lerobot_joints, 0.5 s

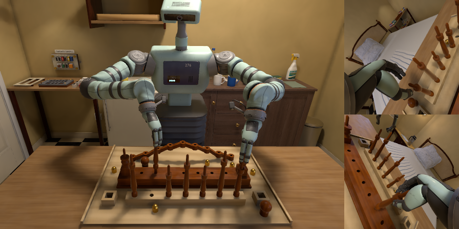R joints 67 51 -52 109 78 -89 75, 536 -111 194, 0 0 -100, 94 34 0, 14, tips 12 25 105, 20 52 106, 5 52 105. L joints 71 48 -46 81 84 -80 46, 642 178 214, 0 0 -100, -94 34 0, 35, tips 13 -15 104, 20 -63 105, 6 -63 105. Torso joints 248. Base. Camera 1186 -63 611, -91 1 -42, 1 100 1
{"right_j1.pos": 67.4, "right_j2.pos": 51.1, "right_j3.pos": -52.1, "right_j4.pos": 108.8, "right_j5.pos": 78.0, "right_j6.pos": -89.0, "right_j7.pos": 74.7, "right_grip.pos": 17, "right_thumb_x.pos": 12.4, "right_thumb_y.pos": 24.9, "right_thumb_z.pos": 104.6, "right_index_x.pos": 20.3, "right_index_y.pos": 51.5, "right_index_z.pos": 105.8, "right_middle_x.pos": 4.9, "right_middle_y.pos": 51.5, "right_middle_z.pos": 105.2, "left_j1.pos": 71.0, "left_j2.pos": 48.1, "left_j3.pos": -46.3, "left_j4.pos": 80.5, "left_j5.pos": 84.2, "left_j6.pos": -80.2, "left_j7.pos": 45.5, "left_grip.pos": 44, "left_thumb_x.pos": 12.7, "left_thumb_y.pos": -15.2, "left_thumb_z.pos": 104.2, "left_index_x.pos": 19.9, "left_index_y.pos": -63.0, "left_index_z.pos": 105.2, "left_middle_x.pos": 5.6, "left_middle_y.pos": -63.4, "left_middle_z.pos": 105.0, "t1.pos": 248.5, "forward.pos": 0.0, "left.pos": 0.0, "turn_left.pos": 0.0}

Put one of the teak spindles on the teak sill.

{"right_j1.pos": 65.2, "right_j2.pos": 51.3, "right_j3.pos": -51.9, "right_j4.pos": 109.2, "right_j5.pos": 75.4, "right_j6.pos": -86.6, "right_j7.pos": 73.9, "right_grip.pos": 0, "right_thumb_x.pos": 13.6, "right_thumb_y.pos": 36.7, "right_thumb_z.pos": 101.4, "right_index_x.pos": 19.0, "right_index_y.pos": 44.8, "right_index_z.pos": 103.8, "right_middle_x.pos": 5.2, "right_middle_y.pos": 47.4, "right_middle_z.pos": 103.5, "left_j1.pos": 71.0, "left_j2.pos": 48.1, "left_j3.pos": -46.4, "left_j4.pos": 80.6, "left_j5.pos": 84.2, "left_j6.pos": -80.3, "left_j7.pos": 45.6, "left_grip.pos": 44, "left_thumb_x.pos": 12.8, "left_thumb_y.pos": -15.2, "left_thumb_z.pos": 104.5, "left_index_x.pos": 20.0, "left_index_y.pos": -62.7, "left_index_z.pos": 105.3, "left_middle_x.pos": 5.6, "left_middle_y.pos": -63.8, "left_middle_z.pos": 105.3, "t1.pos": 248.5, "forward.pos": -0.1, "left.pos": 0.1, "turn_left.pos": 0.0}
